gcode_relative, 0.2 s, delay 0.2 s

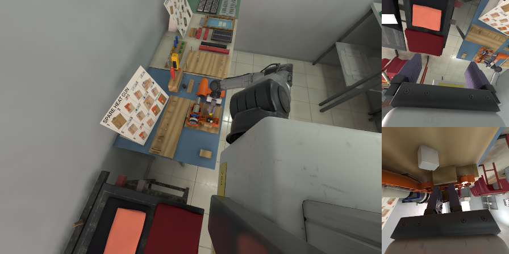R 105 -496 927, 4 64 -76, -100 6 0, 17. L 454 118 1521, 0 0 -100, 0 -100 0, 94. Base. Head -80 69. Camera 170 -55 1710, 6 -36 -93, -98 -17 0

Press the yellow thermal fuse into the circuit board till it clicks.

T1 G91 G1 X-0.1 Y-0.1 Z-1.8 A0.0 B0.0 C0.0 S0.4
